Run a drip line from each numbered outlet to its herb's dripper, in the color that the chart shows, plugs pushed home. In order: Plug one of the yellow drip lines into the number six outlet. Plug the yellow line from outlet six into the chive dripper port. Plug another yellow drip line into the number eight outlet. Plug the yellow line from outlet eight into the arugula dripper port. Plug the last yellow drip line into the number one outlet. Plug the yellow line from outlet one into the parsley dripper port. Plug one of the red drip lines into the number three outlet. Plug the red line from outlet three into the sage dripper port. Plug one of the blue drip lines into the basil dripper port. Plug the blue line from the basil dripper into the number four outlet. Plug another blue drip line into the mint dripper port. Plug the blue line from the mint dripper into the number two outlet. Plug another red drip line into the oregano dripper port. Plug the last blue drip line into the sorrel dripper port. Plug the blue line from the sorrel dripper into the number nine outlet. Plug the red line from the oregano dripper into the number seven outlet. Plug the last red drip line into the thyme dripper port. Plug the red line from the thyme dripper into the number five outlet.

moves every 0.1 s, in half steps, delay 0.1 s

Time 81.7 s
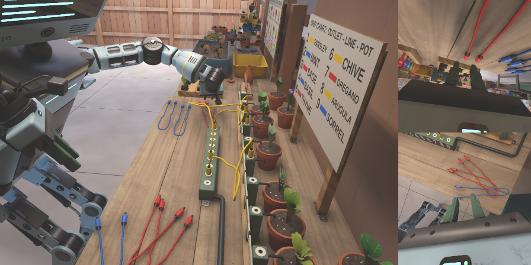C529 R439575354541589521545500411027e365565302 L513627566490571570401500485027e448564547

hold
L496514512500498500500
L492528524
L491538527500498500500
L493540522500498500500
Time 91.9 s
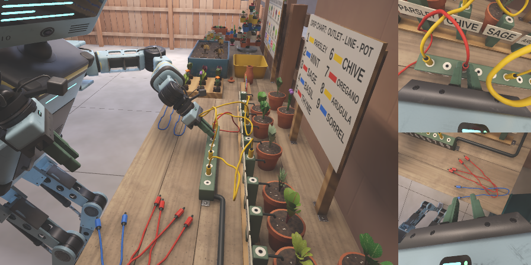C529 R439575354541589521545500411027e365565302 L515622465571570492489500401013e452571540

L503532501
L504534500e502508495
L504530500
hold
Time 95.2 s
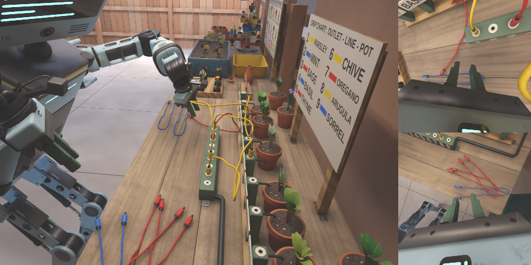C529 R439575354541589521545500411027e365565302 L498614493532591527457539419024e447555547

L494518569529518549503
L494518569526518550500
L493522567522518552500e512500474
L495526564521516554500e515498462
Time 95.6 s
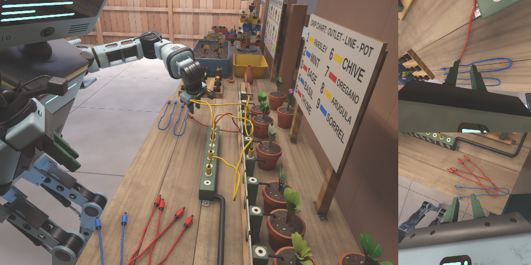C529 R439575354541589521545500411027e365565302 L496618511500588547429533438027e449557544

L498528556517514551500e516514464
L496532546513514546500
L498526533509510535500
L498520522507506523500
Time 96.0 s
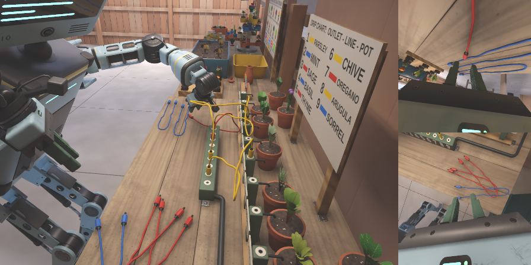C529 R439575354541589521545500411027e365565302 L495623522476578558415512448027e452560536

L498510511505504513500
hold
L500502500
hold
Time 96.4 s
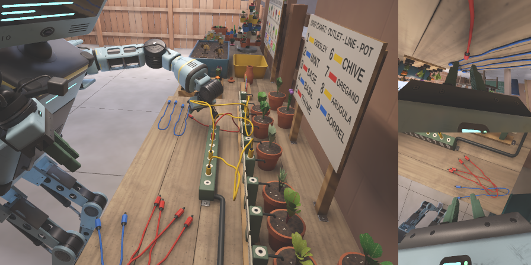C529 R439575354541589521545500411027e365565302 L495627526466570562412500452027e454564533

hold
L494514511500496500500
L487528522500492500500
L486538525500492500500
L488542520500492500500
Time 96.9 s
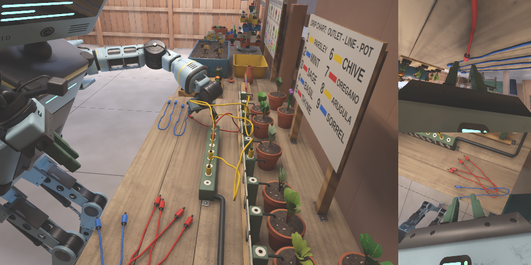C529 R439575354541589521545500411027e365565302 L494629528465570562413500450027e453565535

L494534511
L499522503
hold
L500508500497500499473
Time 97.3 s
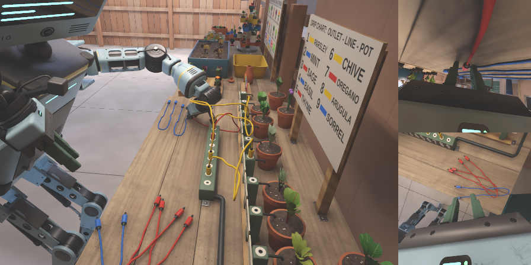C529 R439575354541589521545500411027e365565302 L492637531462570560416500446027e453569537

hold
L505508502
hold
hold
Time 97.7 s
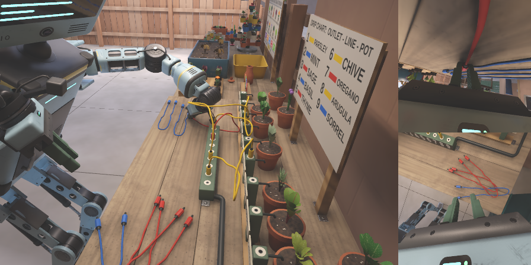C529 R439575354541589521545500411027e365565302 L491637531462571560416499446013e453569537

hold
hold
hold
L503498503
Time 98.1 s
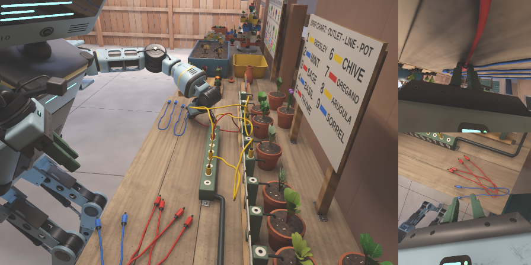C529 R439575354541589521545500411027e365565302 L491637531462570560416499446013e453569537

L503486501e501486502
L503464490499498492500e495468508
L503446473497496482500e492460514
L506434453492492469500e491454516
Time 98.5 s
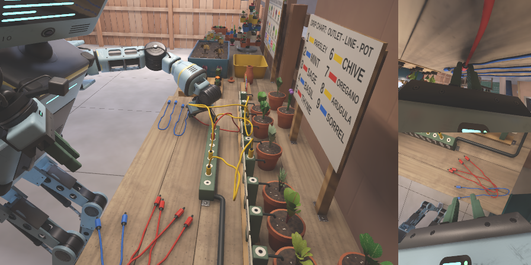C529 R439575354541589521545500411027e365565302 L492633530464572559416502446013e453566538

L510432436489488459500e488448513
L512434420487486454500
L511442410485486450500
L513446405481484450500
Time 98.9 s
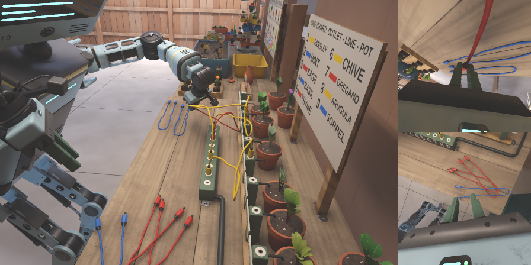C529 R439575354541589521545500411027e365565302 L494619517482584552424522439013e450555540

L512448403477484451500e495466491
L513450401476482454500e496466484
L513452401474482454500e499474481
L513450401470482456500e499476481
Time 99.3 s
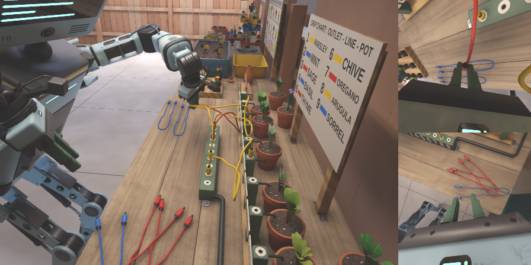C529 R439575354541589521545500411027e365565302 L497607496511592538444537426013e449548538

L513450401468482456500e498476479
L513450401465484458500e500478477
L512450401463484460500
L511448400460484464500
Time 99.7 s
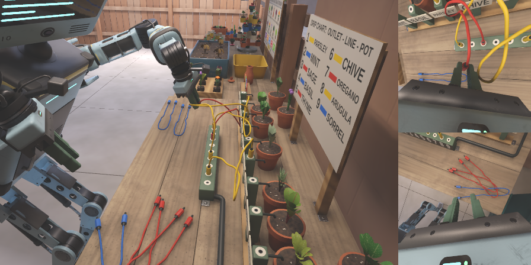C529 R439575354541589521545500411027e365565302 L500598476535591522465534413013e449543533

L514450403459486464500
L524460412462488467500e505494468
L537474424468490474500
L558496444476494483500
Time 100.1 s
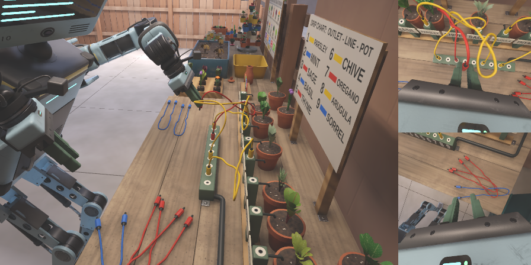C529 R439575354541589521545500411027e365565302 L504585452560580500485511402013e450541526

L577516462486496490500
L596532476493498494500e516534458
L603542484e515536449
L600546492
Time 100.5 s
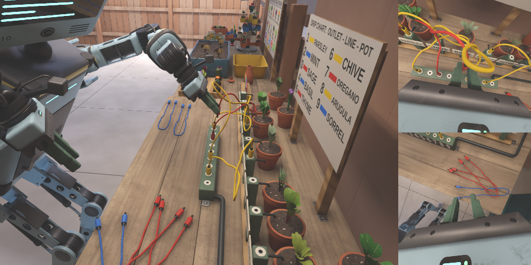C529 R439575354541589520545500411027e365565302 L520588443567574493489500401013e453546517

L590548494
L571544496
L552540497
L532528499
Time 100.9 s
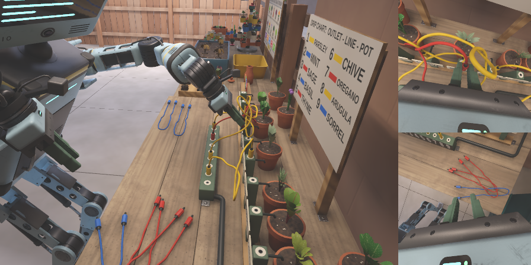C529 R439575354541589520545500411027e365565302 L539598440567574493489500401013e456556505

L517518500
L507508502
L503504501
hold
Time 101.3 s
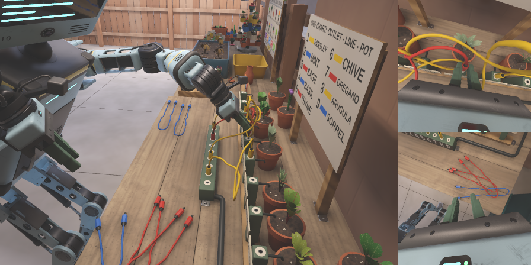C529 R439575354541589521545500411027e365565302 L544602440567573493489500401013e456560501

L500502500
L500502500
hold
hold
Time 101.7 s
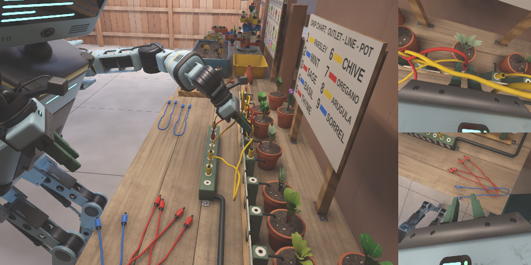C529 R439575354541589521545500411027e365565302 L544602440567573493489500401013e456560501

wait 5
L501506502499500496500
L501512502500500494500
L501516504500500494500
L501518502e500502506
